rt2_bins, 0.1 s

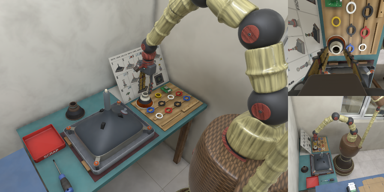R 627 -169 115, 1 1 -100, -98 17 -1, 56. Base. Camera 81 609 834, 45 -63 -63, -79 -61 5

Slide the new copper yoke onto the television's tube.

0 128 128 124 128 128 128 147 128 128 128
